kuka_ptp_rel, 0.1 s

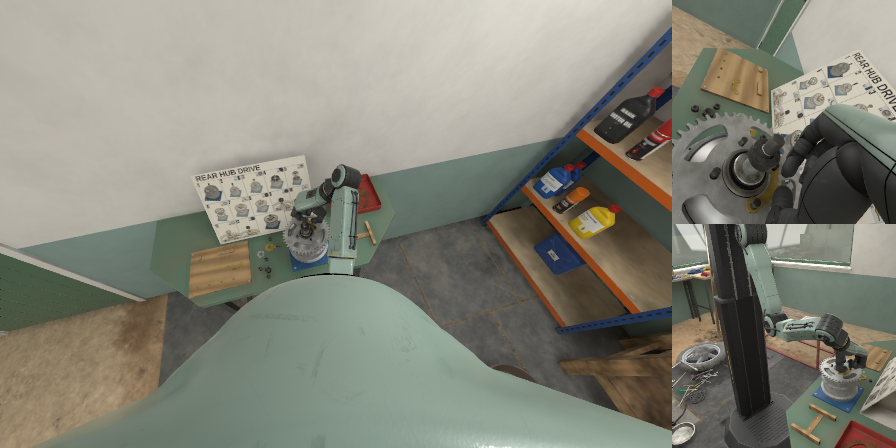R joints 7 20 95 40 -106 -70, 580 70 153, -1 3 -100, 22 98 2, 4, tips 22 40 129, 24 73 131, 8 52 89, -14 48 79. Torso joints 728. Base. Head -3 58. Camera 99 -4 894, 53 -3 -85, -5 -100 0

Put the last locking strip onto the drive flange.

PTP_REL {A1 0.00, A2 0.09, A3 0.23, A4 0.06, A5 -0.24, A6 0.21}
GRIP(3.6)
